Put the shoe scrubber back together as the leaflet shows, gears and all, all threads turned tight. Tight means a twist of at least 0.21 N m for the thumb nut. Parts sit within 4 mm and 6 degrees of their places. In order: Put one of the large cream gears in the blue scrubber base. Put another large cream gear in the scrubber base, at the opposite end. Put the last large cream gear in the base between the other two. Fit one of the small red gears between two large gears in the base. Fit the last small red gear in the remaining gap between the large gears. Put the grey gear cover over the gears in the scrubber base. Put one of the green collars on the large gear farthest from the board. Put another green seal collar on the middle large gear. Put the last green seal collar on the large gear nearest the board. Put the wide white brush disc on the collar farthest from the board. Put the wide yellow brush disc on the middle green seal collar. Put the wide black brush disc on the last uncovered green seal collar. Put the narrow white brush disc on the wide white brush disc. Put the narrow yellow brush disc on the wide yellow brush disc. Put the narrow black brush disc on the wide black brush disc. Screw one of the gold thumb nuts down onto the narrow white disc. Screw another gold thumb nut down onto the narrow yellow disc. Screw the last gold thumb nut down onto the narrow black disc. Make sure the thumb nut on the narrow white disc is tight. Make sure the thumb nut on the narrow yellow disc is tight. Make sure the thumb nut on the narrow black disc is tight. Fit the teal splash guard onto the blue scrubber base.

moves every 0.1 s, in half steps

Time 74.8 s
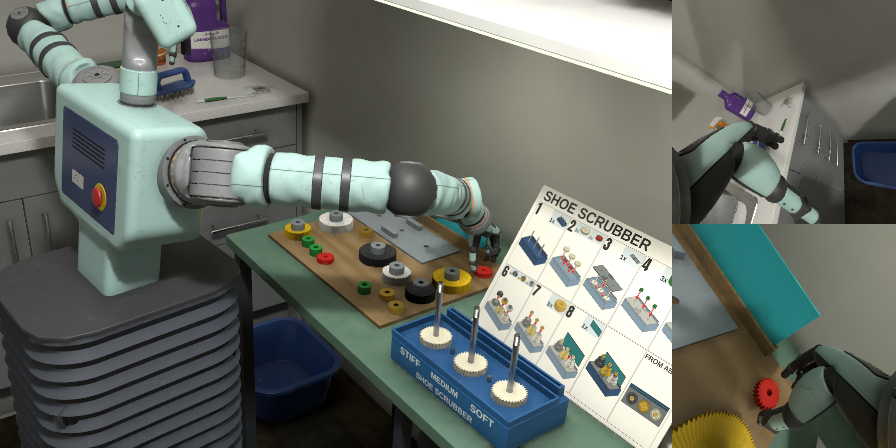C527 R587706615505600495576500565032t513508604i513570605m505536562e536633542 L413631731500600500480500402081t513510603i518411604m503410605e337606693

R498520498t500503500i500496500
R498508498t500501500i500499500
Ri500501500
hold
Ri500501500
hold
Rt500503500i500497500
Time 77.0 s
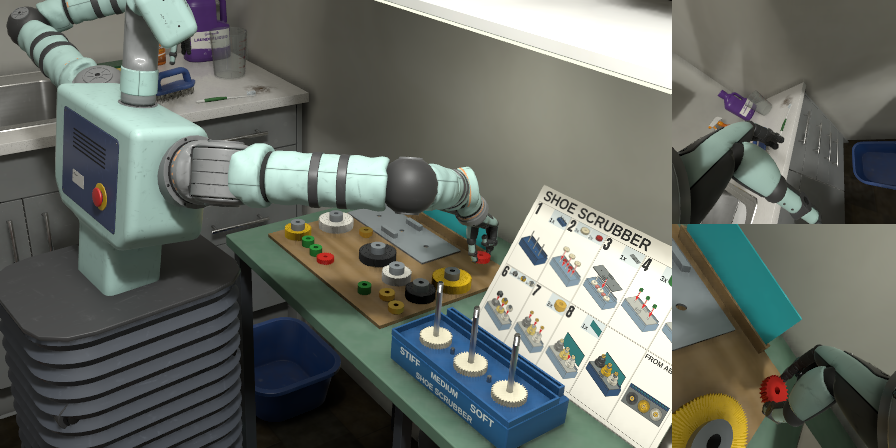C527 R583697609506600495576499565017t513518604i513559605m505536556e534626533 L413631731500600500480500402081t513510603i518411604m503410605e337606693

R451420422500502502500
R450422418m500500498
R450424414500502502500
R455428411
R461434404499502504500m500501499
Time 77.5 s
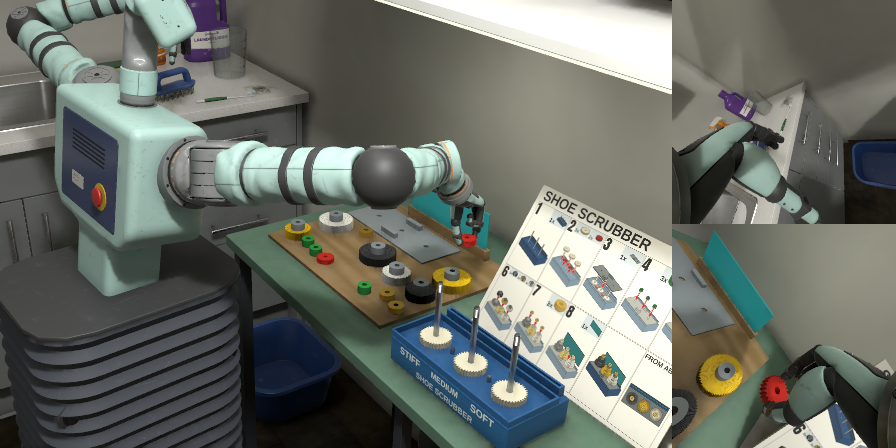C527 R571676587506600495577498564017t513518604i513559605m505537554e521612508 L413631731500600500480500402081t513510603i518411604m503410605e337606693

R468444395
R476452389500502502500
R485462383
R494472380500502502500
R503482378e427496456
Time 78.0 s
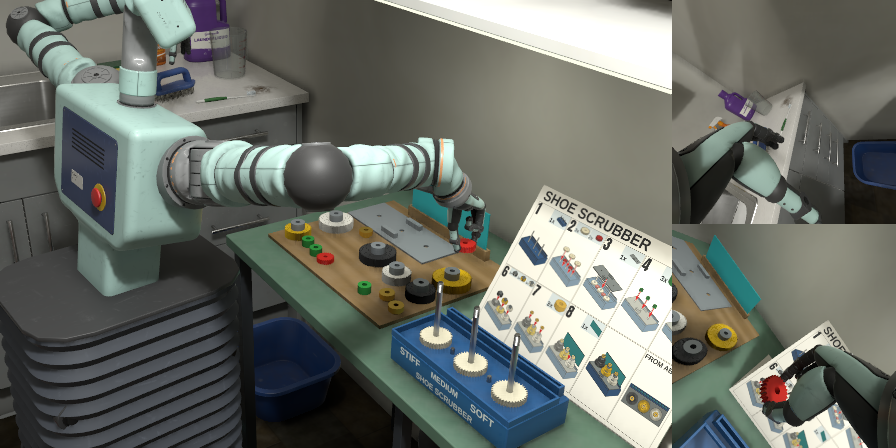C527 R565665556505600495578499562018t513518604i513559605m505537553e498605489 L413630731500600500480500402081t513510603i518411604m503410605e337606693

R509488377498504502500e436504464
R511494380e446504475
R513500378e455508479
R514506380500502500500e467514483
R513520388e478516487
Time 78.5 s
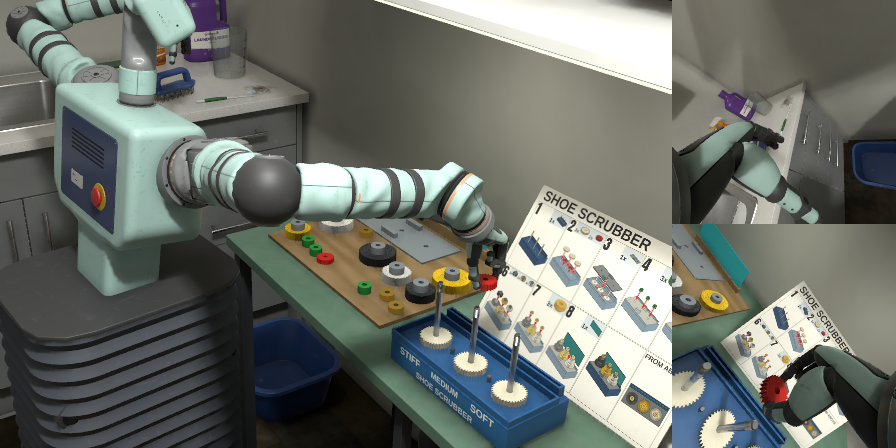C527 R569664523504600495580499561018t513518604i513559605m505537553e483607482 L413630731500600500480500402081t513510603i518411604m503410605e338606694

R510556414498502500500e495520493
R505588444
R502602472
R500600492
R498576500
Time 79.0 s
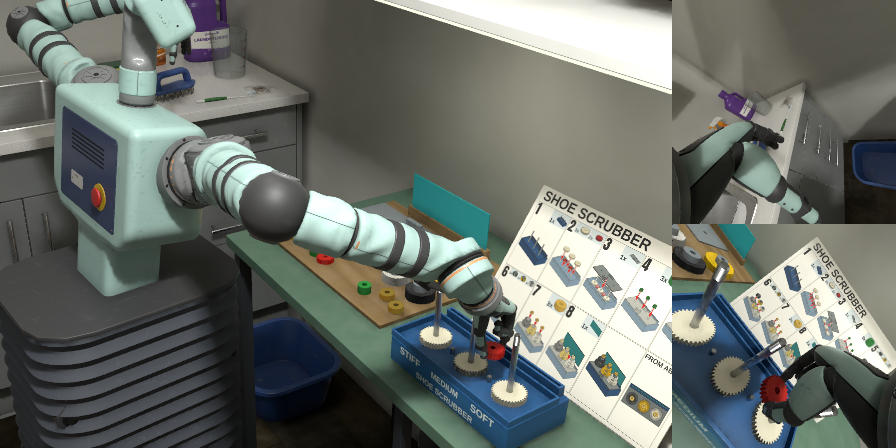C527 R571688509504600495580500560018t513518604i513559605m505537553e487612482 L413631731500600500480500402081t513510603i518411604m503410605e338606694

R496548501
R496522501
hold
hold
hold
hold
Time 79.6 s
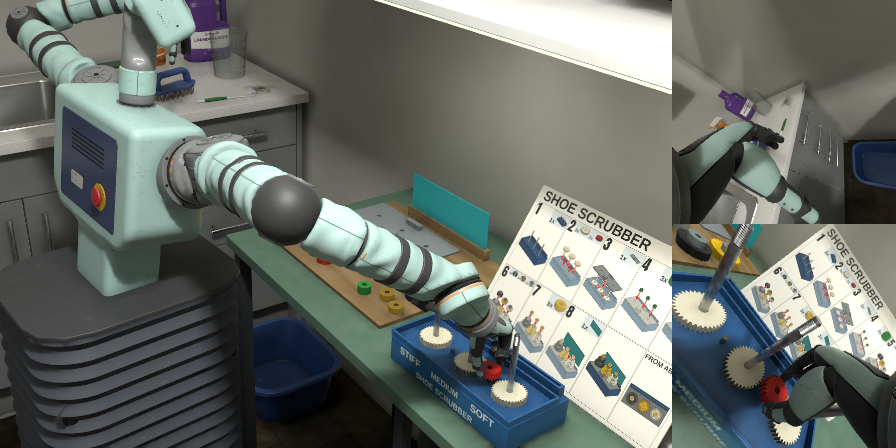C527 R570695509505600495580500560018t513518604i513559605m505537553e490614482 L413630731500600500480500402081t513510603i518411604m503410605e338606694

hold
hold
R498496502
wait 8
R500500500
R502504500
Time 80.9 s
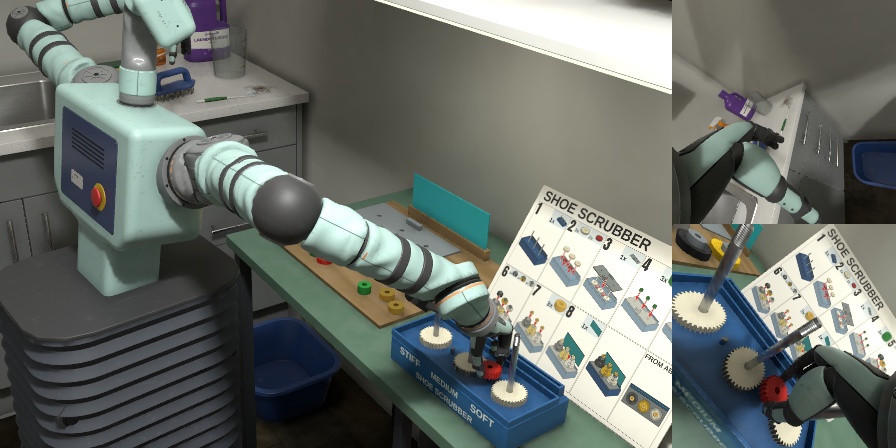C527 R571695510504600494580500560018t513518604i513559605m505537553e490614483 L413630731500600500480500402081t513510603i518411604m503410605e338606694

R502504500
R500502500
R498504500
R498506500
R498510500
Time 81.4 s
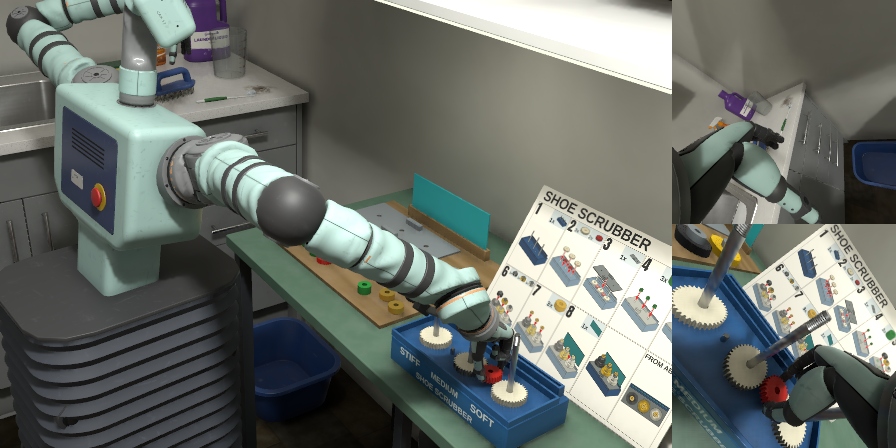C527 R571697510504600495580500560018t513518604i513559605m505537553e492614483 L413630731500600500480500402081t513510603i518411604m503410605e338606694

R498514500
R498508500
hold
hold
Rt501512498i501488497
Rt500504499i500496499
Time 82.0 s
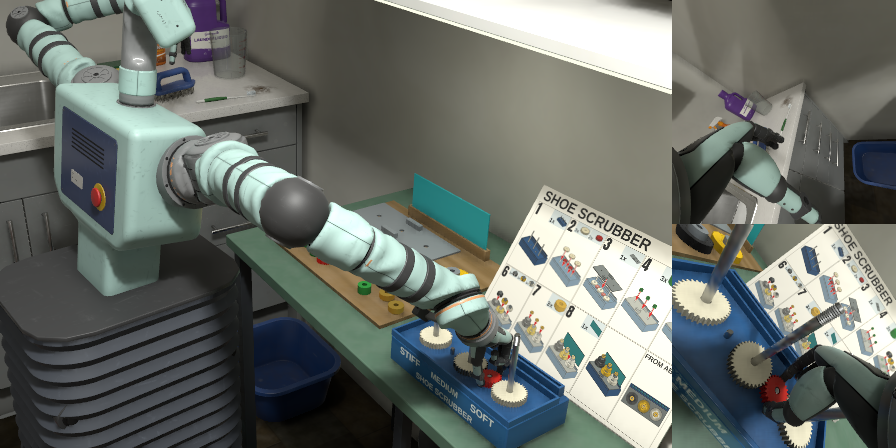C527 R571699510505600495580500560018t513518604i513559605m505537553e493615483 L413631731500600500480500402081t513510603i518411604m503410605e338606694

Rt500499500i500501500
Rt500499500i500501500
Rt500498500i500502500
R498494500t500498500i500502500
R498474500t500494500i501507500m500500501
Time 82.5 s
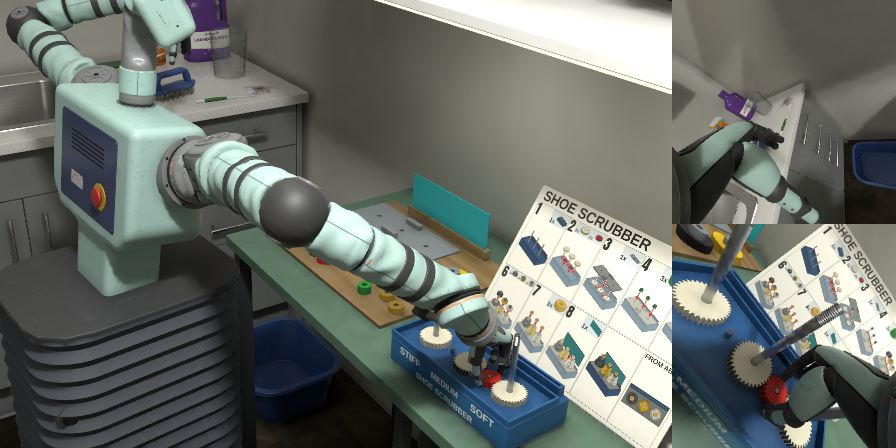C527 R571698510505600495580500560022t513515604i512562605m505537553e492615483 L413631731500600500480500402081t513510603i518411604m503410605e338606694

R498448500m500499505
R498416500t500496500i500505500m500500505
R497390504m500500505
R494382519m500500505e465484491
R490392541
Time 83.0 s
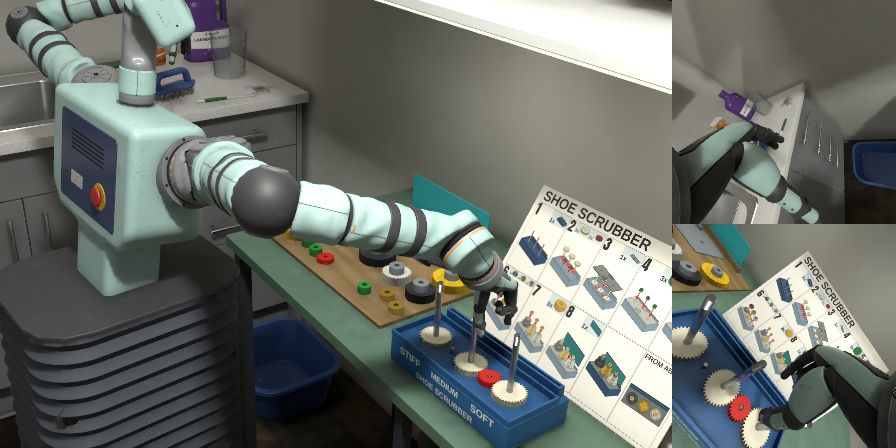C527 R570673513505600494580499560029t513510604i513568605m505537560e484610481 L413630731500600500480500402081t513510603i518411604m503410605e338606694

R480430576m500500503
R474470607502502500500
R471490621m500500501
R468496624
R464498623500500502500e547498520
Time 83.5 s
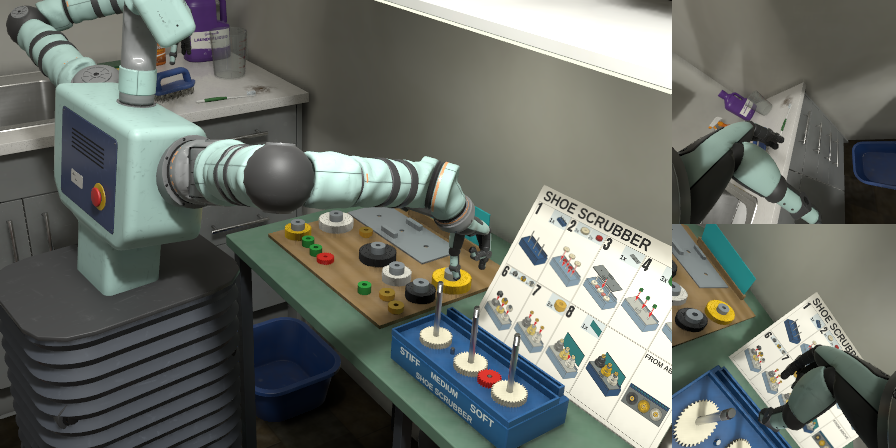C527 R563667543504600494581500559029t513510604i513568605m505537562e488603485 L413631731500600500480500402081t513510603i518411604m503410605e338606694

R463500621502502502500e556508524
R461504619502502500500
R456508615
R448514612502502500500
R440520610
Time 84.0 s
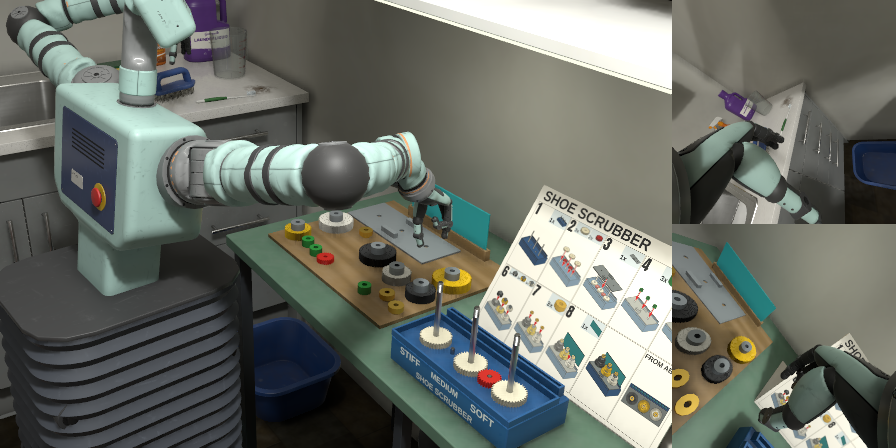C527 R551670575504600494582500558029t513510604i513568605m505537562e506606494 L413631731500600500480500402081t513510603i518411604m503410605e338606694

R435526605502502500500
R431532598
R426536593502502500500e578530596
R421540586
R418544581500502500500
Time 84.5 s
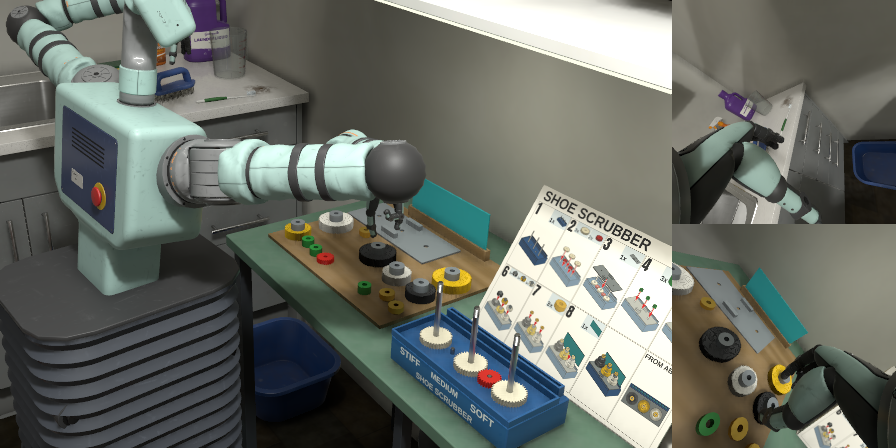C527 R531681602504600494582500557029t513510604i513568605m505537562e528615518 L413631731500600500480500402081t513510603i518411604m503410605e337606693

R414548580
R414546578
R417546577502502500500e519544645
R420546573
R427544565
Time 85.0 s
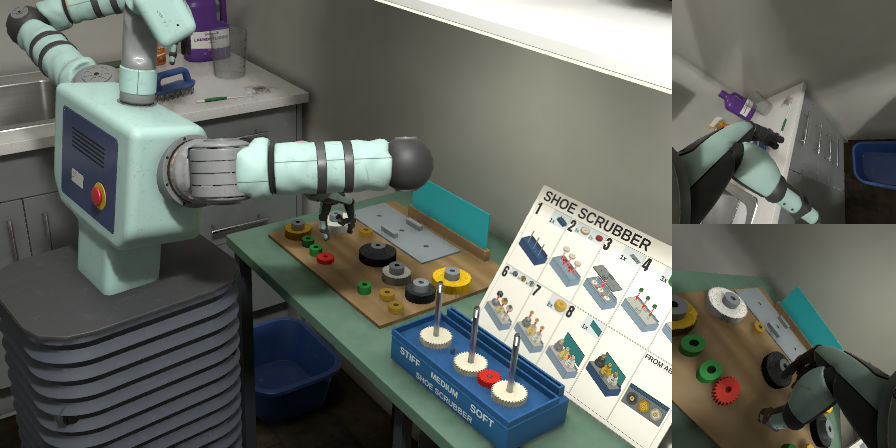C527 R508694624504600494583500555029t513510604i513568605m505537562e536627557 L413631731500600500480500402081t513510603i518411604m503410605e337606693

R450540543
R473534521
R489520504
R498508498
hold
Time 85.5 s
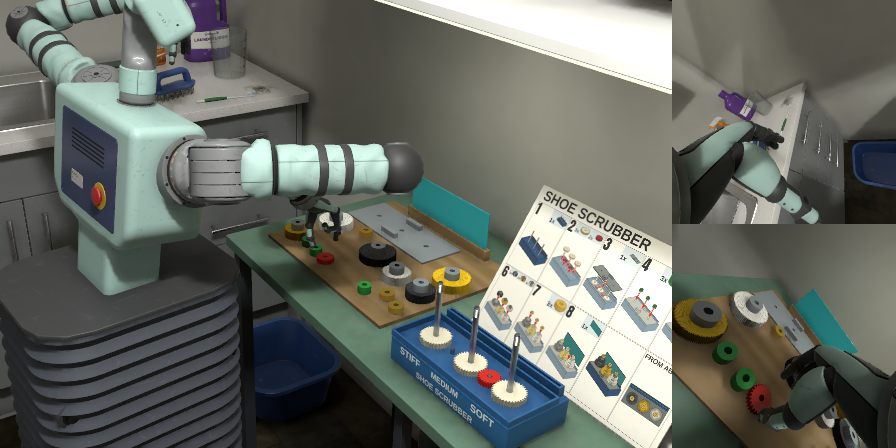C527 R503701628504600494583500555029t513510604i513568605m505537562e534635569 L413631731500600500480500402081t513510603i518411604m503410605e337606693

hold
R498498498
hold
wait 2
R501496496
R501496494
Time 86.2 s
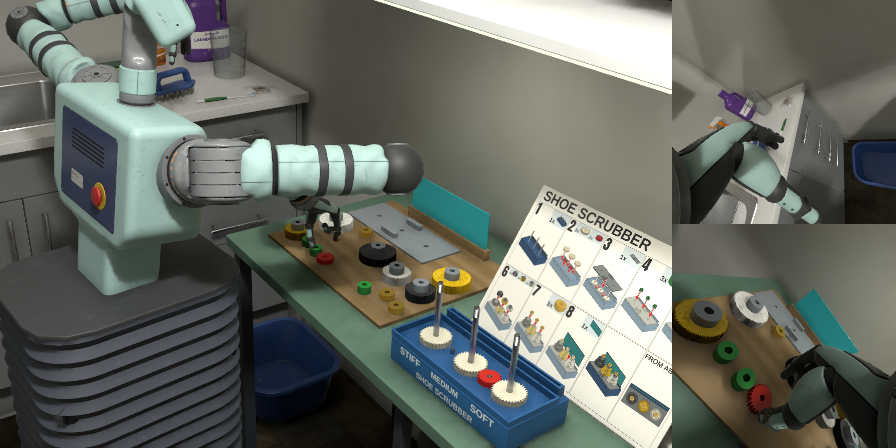C527 R503701628504600494583500555029t513510604i513568605m505537562e534635569 L413631731500600500480500402081t513510603i518411604m503410605e337606693

hold
hold
hold
R501518496500502500500
R501536494
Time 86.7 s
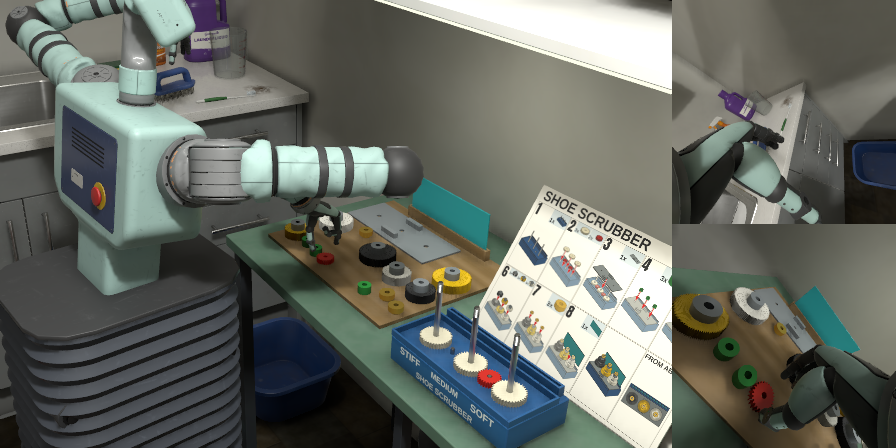C527 R503704628504600494584500555029t513510604i513568605m505537562e534636568 L413631731500600500480500402081t513510603i518411604m503410605e337606693

R501538494
R501534496
R498520498
R498506498
hold
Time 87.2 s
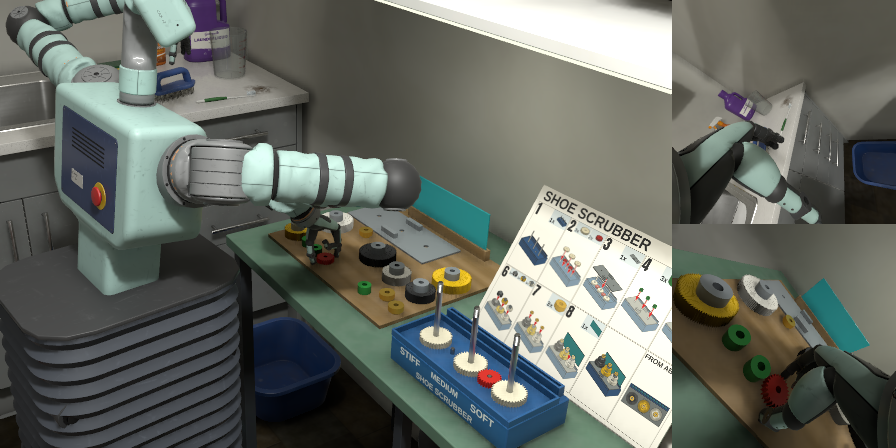C527 R504711628504600494584500555029t513510604i513568605m505537562e533642568 L413631731500600500480500402081t513510603i518411604m503410605e337606693

hold
Rt500503500i500497500
Rt500505500i500495500
Rt500505500i500495500
Rt500505500i500495500
Rt500504500i500495500
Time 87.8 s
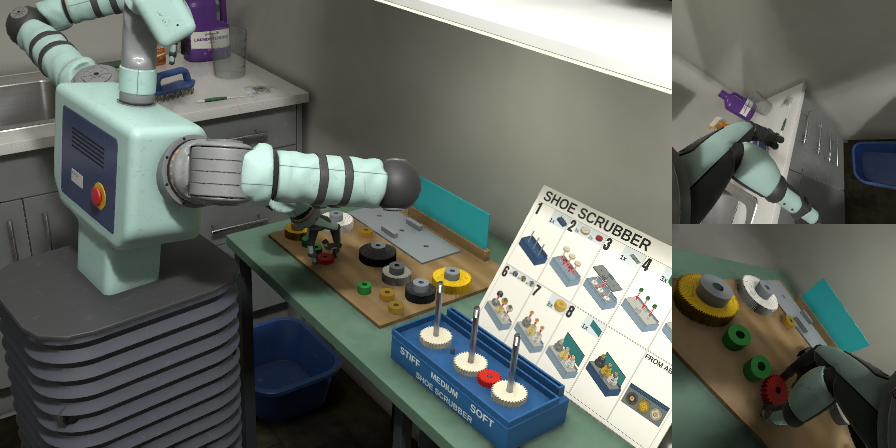C527 R504711628504600494584500555022t513515604i513563605m505537562e533642568 L413631731500600500480500402081t513510603i518411604m503410605e337606693

Rt500504500i500495500
Rt500504500i500495500
hold
Rt500508499i501491498m500500498
R501494496t501514497i502485496m500500497
R503474495
R510450490t501517496i502484496m500500497
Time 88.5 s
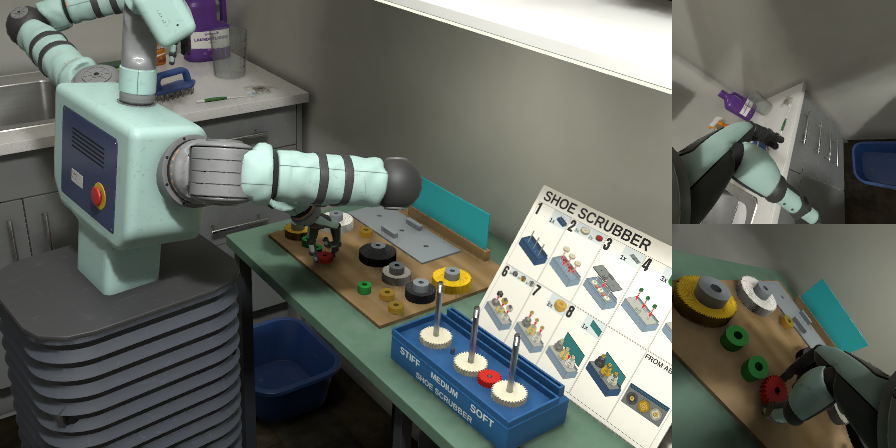C527 R504709627504600494584500555018t513518605i513559605m505537560e534640568 L413631731500600500480500402081t513510603i518411604m503410605e337606693

R530428472t501516496m500500497
R551414451
R566414438500498500500m500500497
R576418430
R578420428498498500500
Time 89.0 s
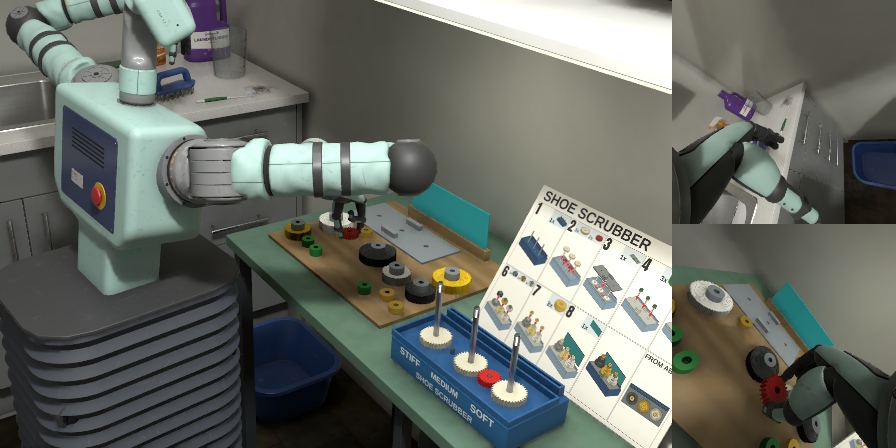C527 R519687614504600495583500556017t513518604i513559605m505537556e536623542 L413631731500600500480500402081t513510603i518411604m503410605e337606693

R578422430m500500498
R575424426
R572428419500498500500
R570436410m500501499
R565442403500498498500
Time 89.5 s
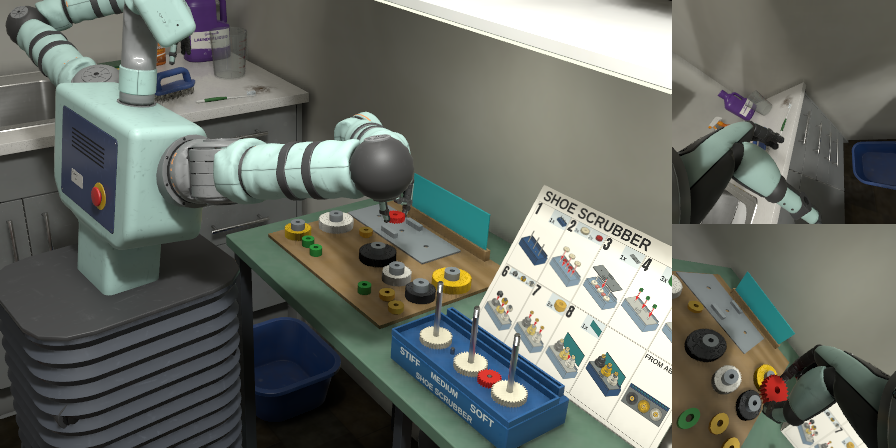C527 R539668593503600495582500557017t513518604i513559605m505537554e520609508 L413631731500600500480500402081t513510603i518411604m503410605e337606693

R557452393
R550462386498498500500
R541472380e407490434
R532482376498498500500e407498444
R526492375e411502455
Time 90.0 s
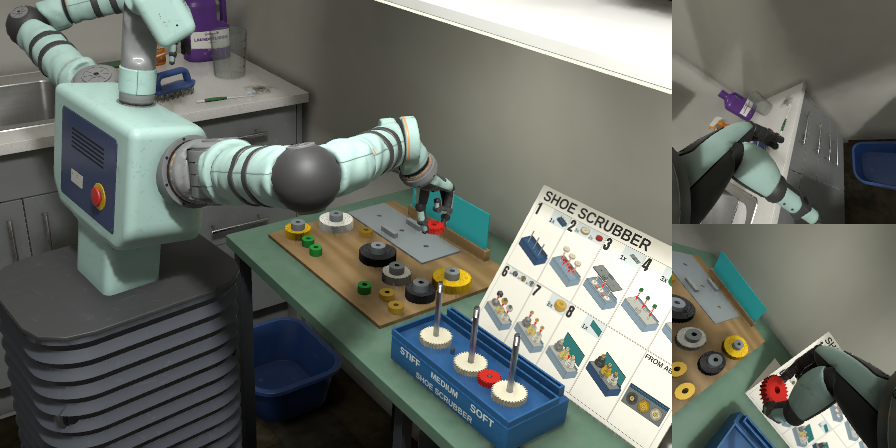C527 R552659565504600495581500558017t513518604i513559605m505538553e494605487 L413631731500600500480500402081t513510603i518411604m503410605e337606693

R522500374498498500500e419504465
R519512377e434506474
R518532385498498500500e453514480
R513570417e482516490
R507604455e512510500
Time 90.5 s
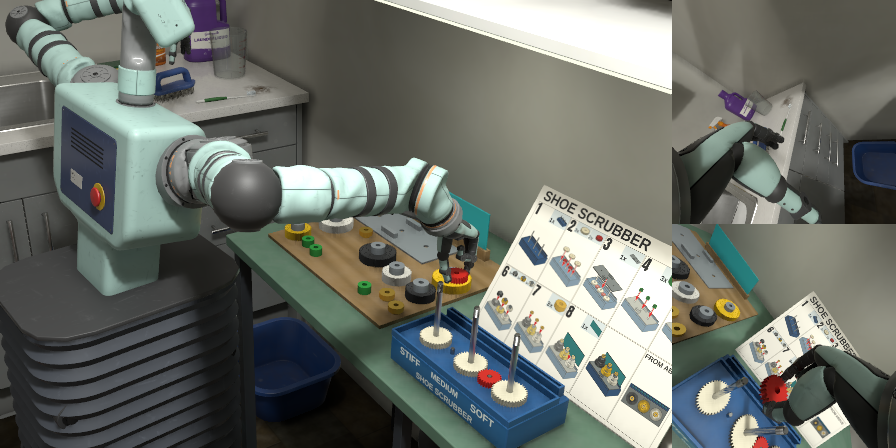C527 R558667530504600495580499560017t513518604i513559605m505538553e478608480 L413630731500600500480500402081t513510603i518411604m503410605e338606694

R504618482e533506507
R499612496e546504514
R496584501e542504513
R495554503500498500500
R496524501
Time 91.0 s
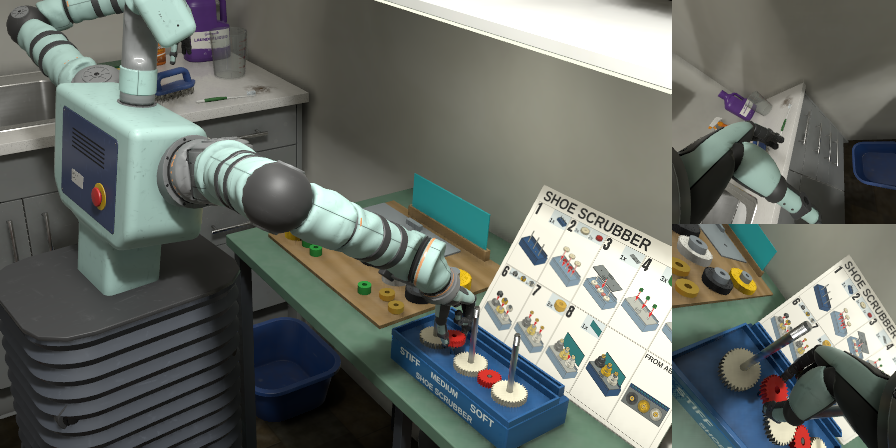C527 R558694528504600494580500560017t513518604i513559605m505538553e488609483 L414630731500600500480500402081t513510603i518411604m503410605e337606693

hold
hold
hold
hold
R498498500
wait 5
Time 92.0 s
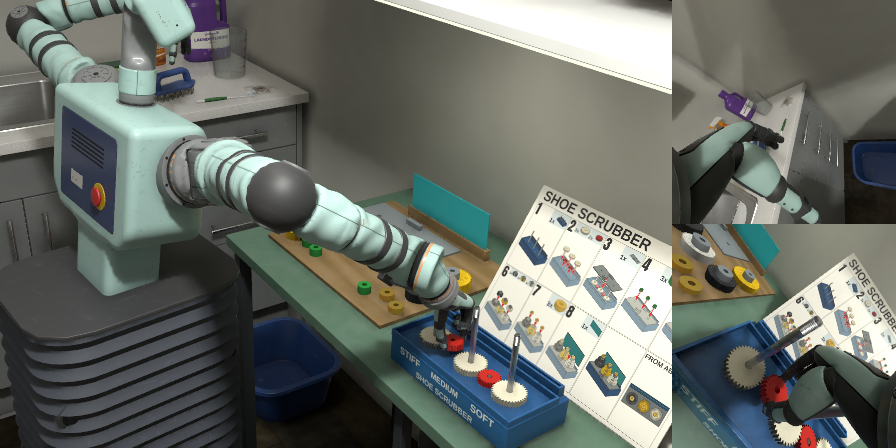C527 R558695528504600494580500560017t513518604i513559605m505538553e488609483 L413630731500600500480500402081t513510603i518411604m503410605e337606693

R502498500
R504500501
R502502500
R498504500
R498504500
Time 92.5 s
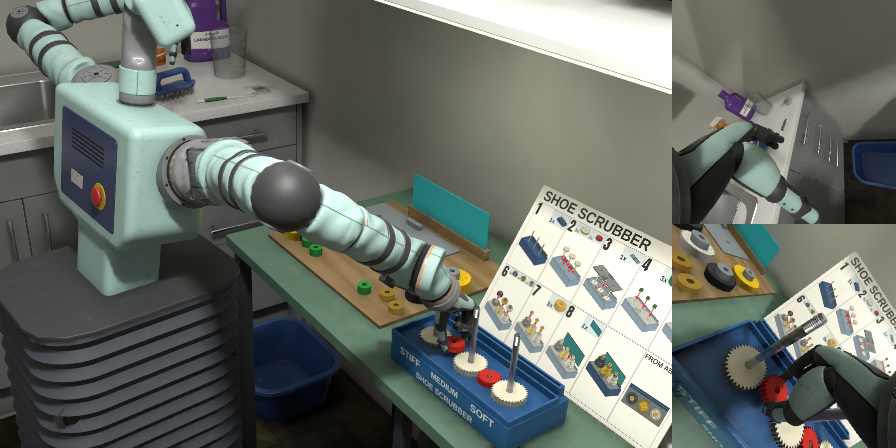C527 R559696529504600494580500560017t513518604i513559605m505538553e490609483 L413631731500600500480500402081t513510603i518411604m503410605e337606693

R498506498
R498512498
R498514500
R498508500
R498500500
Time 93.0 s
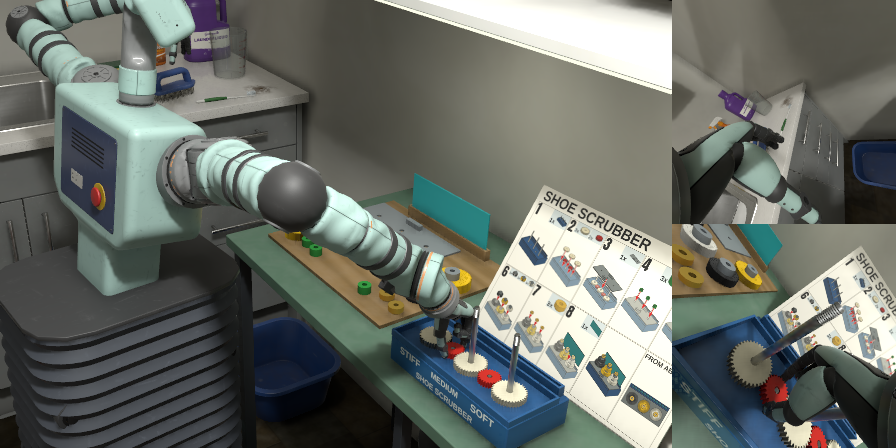C527 R559699528504600494580500560018t513518604i513559605m505538553e492610484 L413630731500600500480500402081t513510603i518411604m503410605e337606693

hold
hold
Rt500508499i501492499
R498498500500502500500t499500500i501500500
Rt500499500i500501500
Rt500499500i500502500
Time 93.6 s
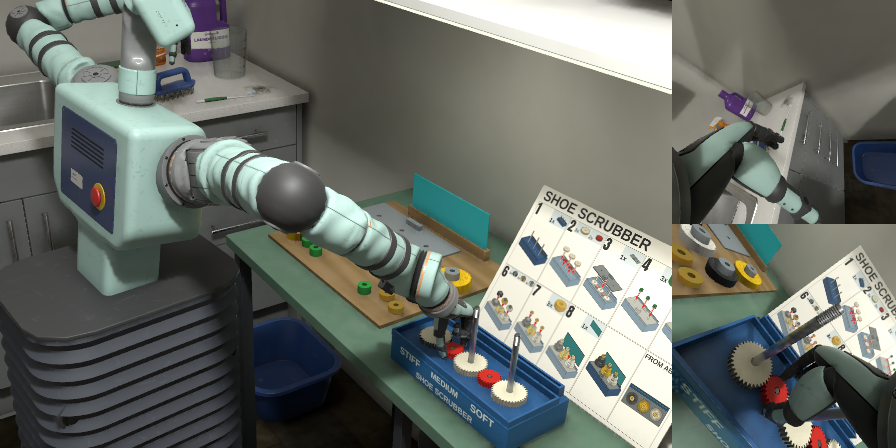C527 R559699529504600494580500560020t513516605i513560606m505538553e492610484 L413631731500600500480500402081t513510603i518411604m503410605e337606693

Rt501498500i500502500
R500496498t501498500i500503500
R500478498t500494500i500507500m500499503
R498454498t500496500m500499506
R498424500i500504500m500499506e458494485
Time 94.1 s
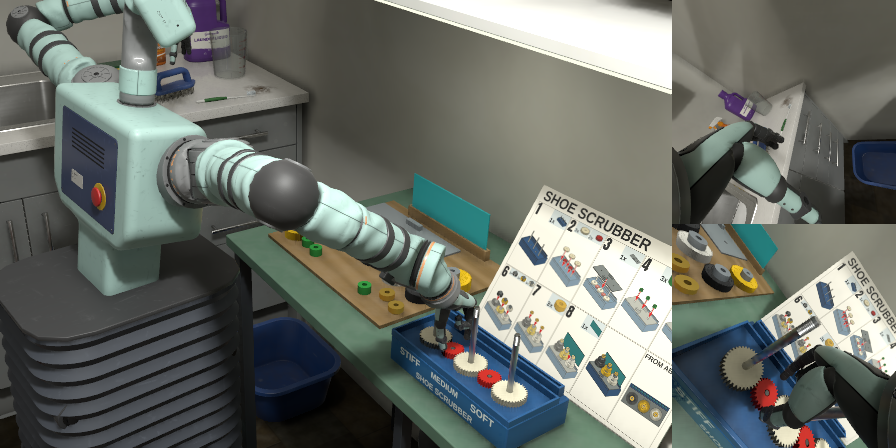C527 R559693528504600494581500559028t513511605i513567606m505537557e489609483 L414630731500600500480500402081t513510603i518411604m503410605e338606694

R498402500i500501500m500500505
R498396500m500500504
R498400500500498500500
R498422500
R498450500
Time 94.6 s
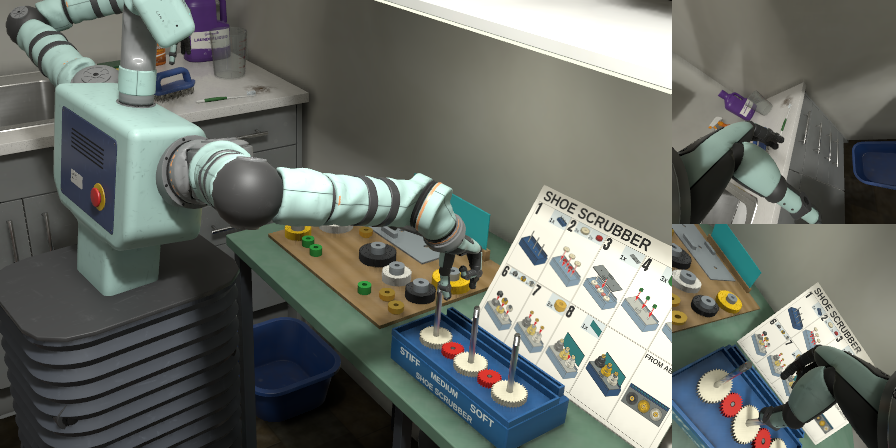C527 R559668528504600494580500560028t513511605i513567606m505536562e478607480 L413631731500600500480500402081t513510603i518411604m503410605e338606694

R500474500
hold
hold
hold
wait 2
R498498502
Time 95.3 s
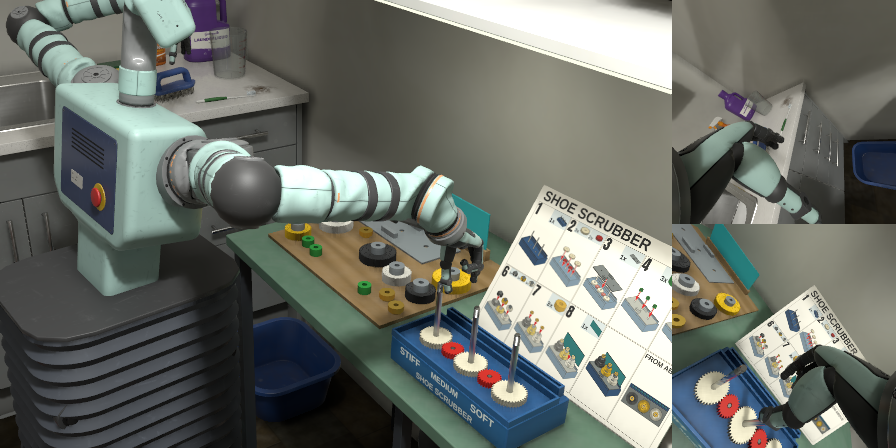C527 R559667528504600494580500560028t513511605i513567606m505537562e478606480 L413630731500600500480500402081t513510603i518411604m503410605e338606694

hold
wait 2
Rt500499500i500502500m500500501
Rt499489500i501513498m499503510
Rt500475497i502529493m498523530
Rt499465489i504537486m498555533
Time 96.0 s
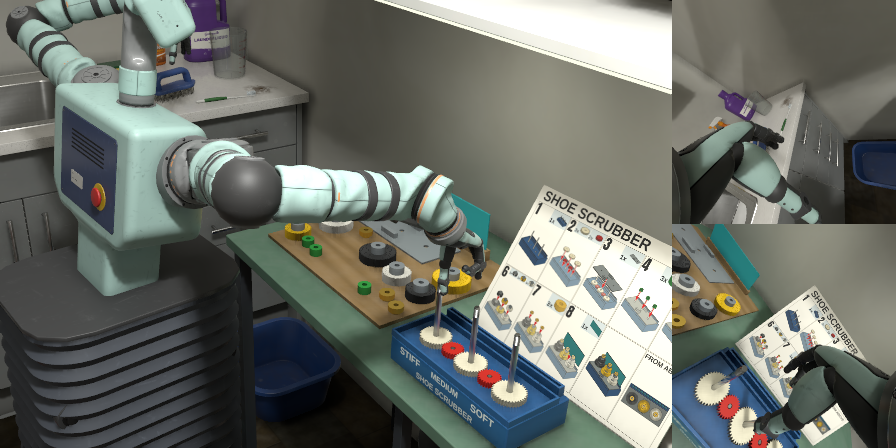C527 R559667529504600494580500560057t513496604i514586603m504545582e478606480 L413630731500600500480500402081t513510603i518411604m503410605e338606694

Rt499469486i504529487m499568519
Rt499480487i504517489m500552502
Rt501491492m500526494
Rt501496496i501503498m500511495
Rt501498498m500506497
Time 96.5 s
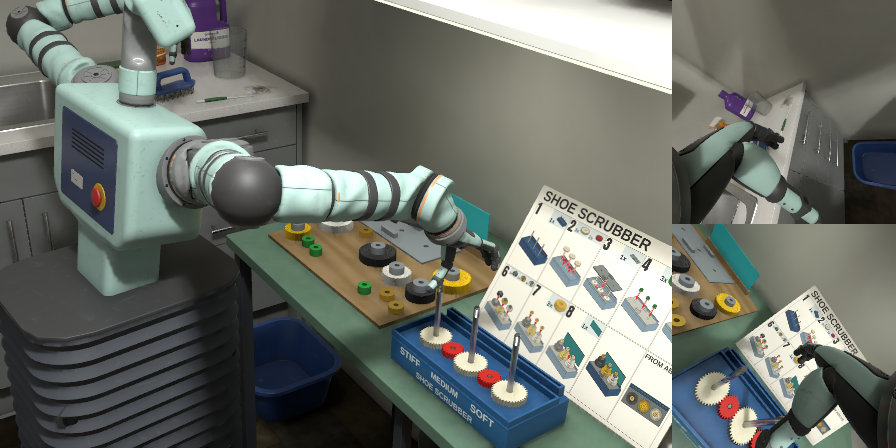C527 R559667529504600494580500560080t513470590i518610590m503608592e478606480 L413630731500600500480500402081t513510603i518411604m503410605e338606694

R496498511t500505505i500495505m500496505e506506499
R495504534502502500500t500511509i500489509m500489509
R495510564505502503500i500487509m500488509
R492518596507500506500t500508506i500487509m500487508
R491522613507502506500t500505503i500494504m500494504
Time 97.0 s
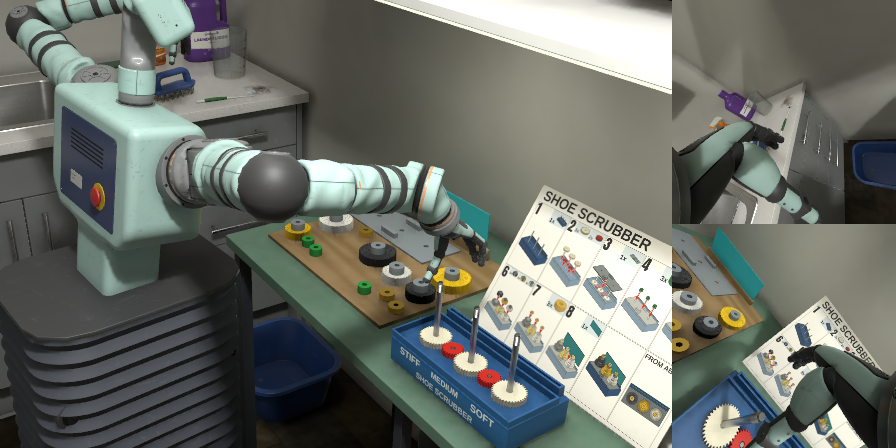C527 R557670546501600498581500559080t513481599i518596601m503596602e486605483 L413631731500600500480500402081t513510603i518411604m503410605e338606694

R489524620507502504500i500494503m500494503
R489524622509502504500t500505502i500495502
R489524622509502504500
R489524622509502504500t500499499i500495503m500497501
R489524622509502504500i500499501m500499501
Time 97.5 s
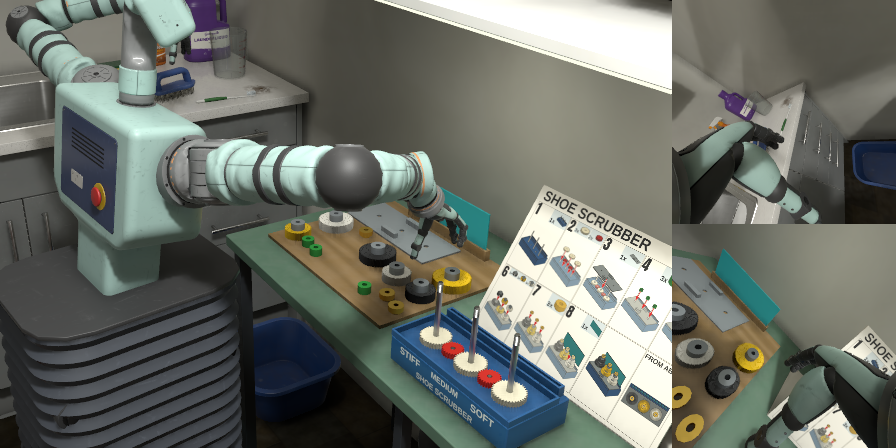C527 R555678581496600505582500558080t513485601i518590604m503591604e510608497 L413630731500600500480500402081t513510603i518411604m503410605e337606693

R491526623509502506500t500502501m500499500
R491526623509502504500t500509503i500497500m500498500e576524597
R491524623509502504500t500515504i500493501m500496500
R491522623509502504500t500500501i500501499m500501500
R491524621509502504500t500496500
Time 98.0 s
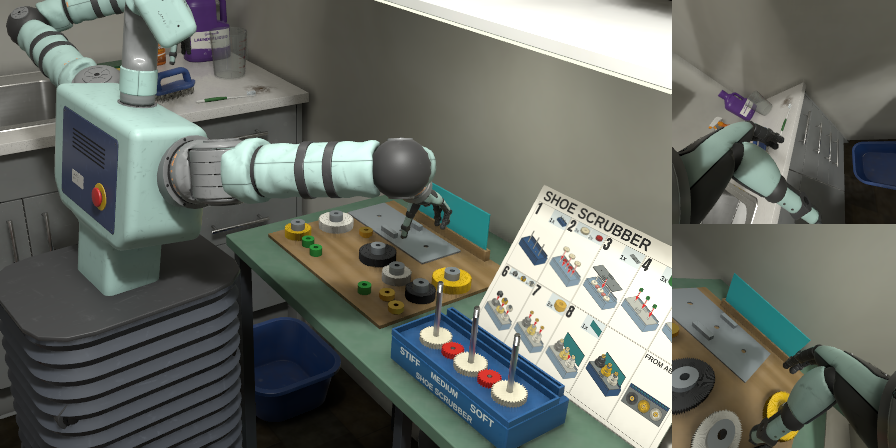C527 R552686616491599513583501556080t512492604i518587604m503589605e530616524 L413631731500600500480500402081t513510603i518411604m503410605e337606693

R491526621509502504500i500505499
R491524621509502504500
R491524621509504504500i500501500e515538615
R492524619509504504500e504534609
R493524613510502502500e495538603
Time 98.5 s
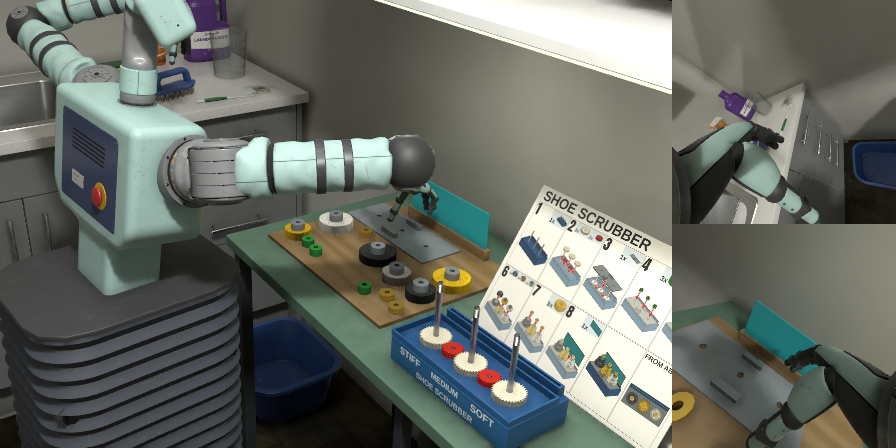C527 R550694650486597520584501554080t513488603i518591603m503591605e536625554 L413631731500600500480500402081t513510603i518411604m503410605e337606693

R494526589508502502500e491538582
R497530553e491534553
R501524523e493524525
R501512504502500498500e496514509
hold
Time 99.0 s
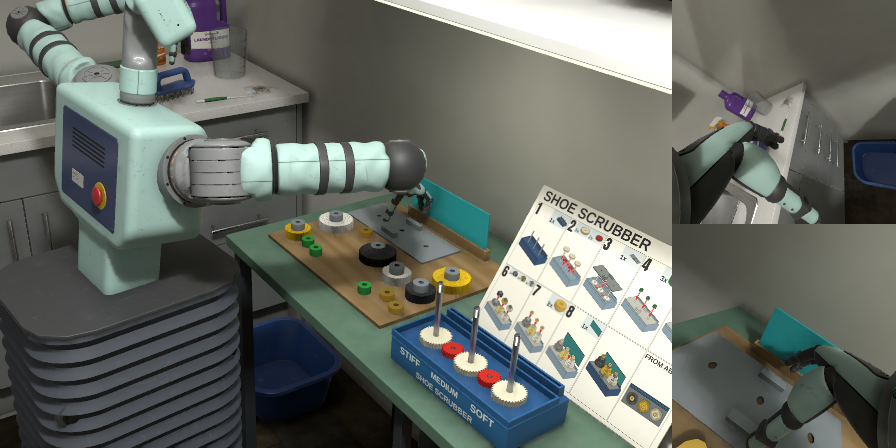C527 R549700661485596523584500554080t513488603i518591603m503591605e534633567 L413631731500600500480500402081t513510603i518411604m503410605e337606693

hold
hold
hold
R500498498
R500500498
R495512505505502497500
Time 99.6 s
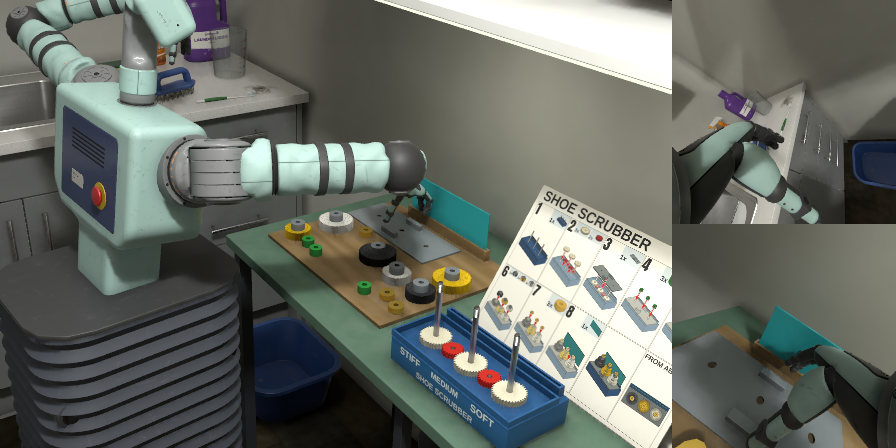C527 R549701661486596524584499554080t513488603i518591603m503591605e534633567 L413631731500600500480500402081t513510603i518411604m503410605e337606693

R492526511506502493500
R494534507503502495500
R497532504
R498520500
R498506498
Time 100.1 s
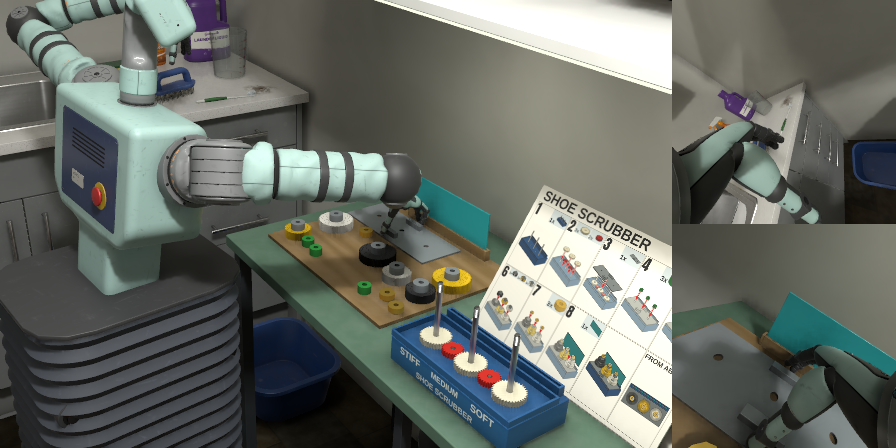C527 R548709663489596526585496553080t513488603i518591603m503591605e533640570 L413631732500600500480500402081t513510603i518411604m503410605e337606693

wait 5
R501496496
hold
hold
hold
Rt500505502i500496502m500495501
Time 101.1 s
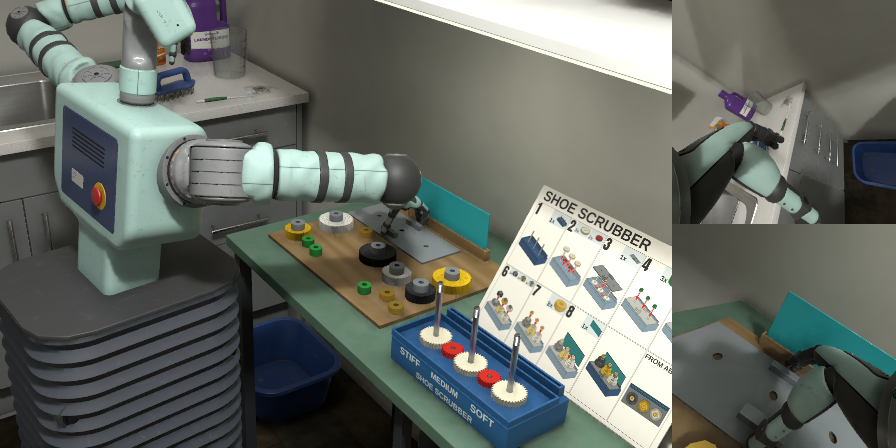C527 R548709663489596526585496552080t513488603i518591603m503591605e533640570 L413631731500600500480500402081t513510603i518411604m503410605e337606693

hold
Ri500496502
Rt500499500i500497501m500495500
Ri500495501m500500499
Rt500504501i500498501m500499500
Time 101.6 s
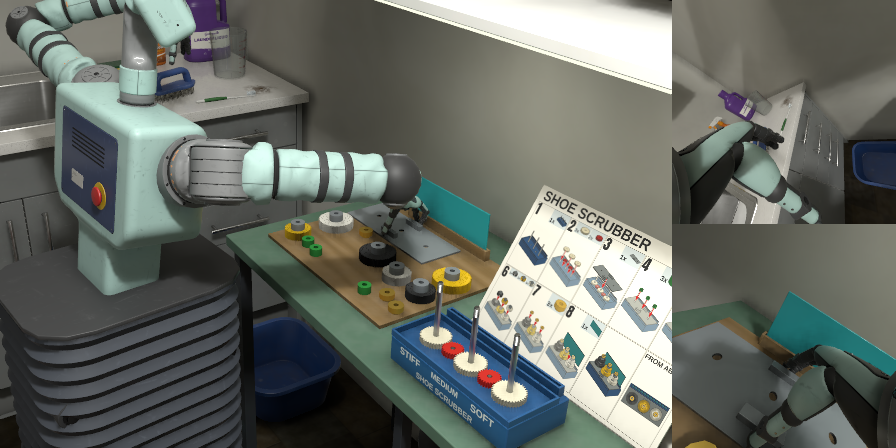C527 R548709663489596526585496552080t513489603i518585606m503585605e533640570 L413631731500600500480500402081t513510603i518411604m503410605e337606693

Rt500517504i500493502m500497501
Rt501529504i499487502m500492501
Rt501530503i499485503m500491501
Rt501530503i499482502m500489500
Ri499481502m500488500
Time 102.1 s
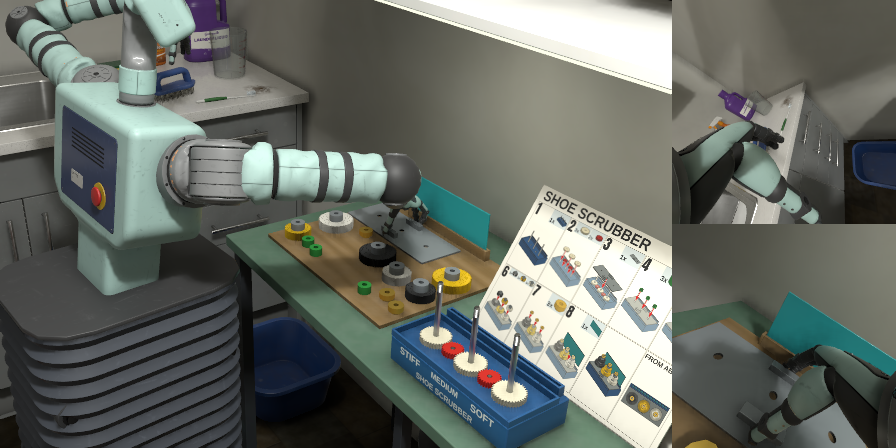C527 R548709663489596526585496553079t513494605i518585605m503586606e533640570 L413631731500600500480500402081t513510603i518411604m503410605e337606693

R501494496t500528502i499480502
R499474496
R500446492
R498418469e513444468
R498402442e514430442
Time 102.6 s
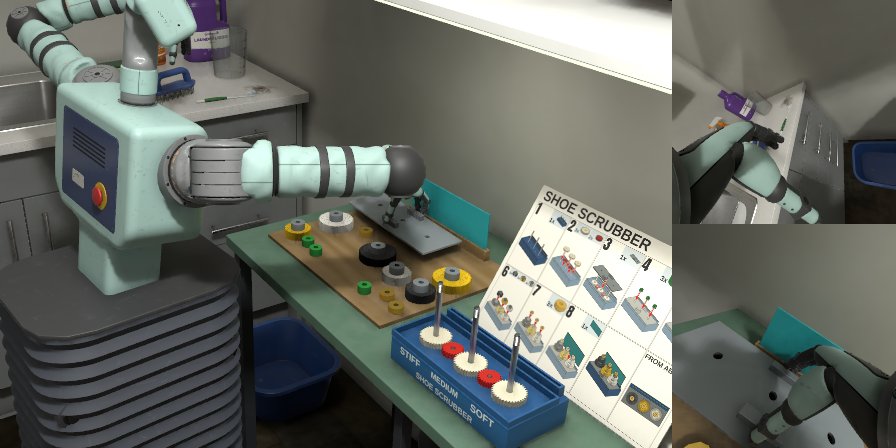C527 R548699660489596526585496552079t513493604i517584605m503585605e535633565 L413631732500600500480500402081t513510603i518411604m503410605e337606693

R497410414e510434412
R498428391e503446396
R498440381e493452384
R496446379e482456382
R496446379e469456381
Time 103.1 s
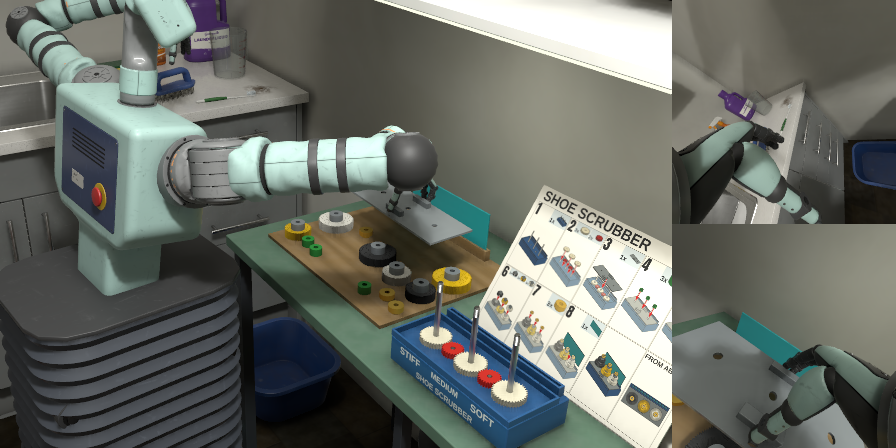C527 R548680632490596526585495552079t513493604i517584605m503585605e534618536 L413631731500600500480500402081t513510603i518411604m503410605e337606693

R496448379
R497450377
R499452375
R505454376
R507460375500498502500
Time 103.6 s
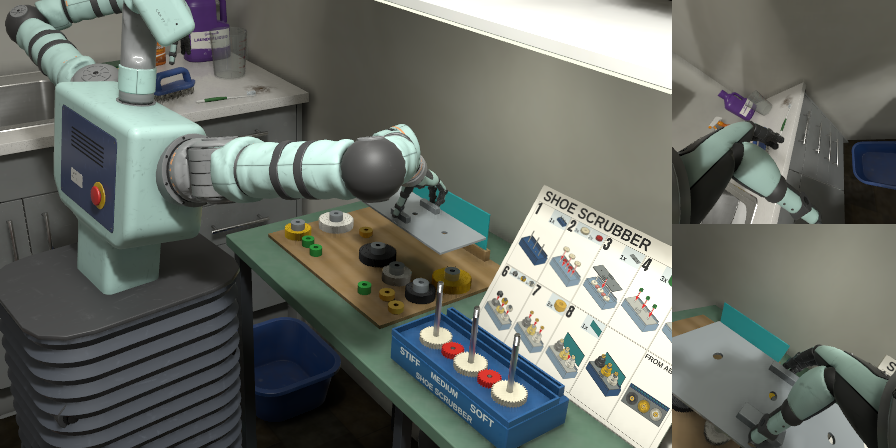C527 R548667598489596526585495552079t513493604i517584605m503585605e517608504 L413631731500600500480500402081t513510603i518411604m503410605e337605693

R512466374e403490415
R516470373
R522476372
R527480371
R531488372e434514464
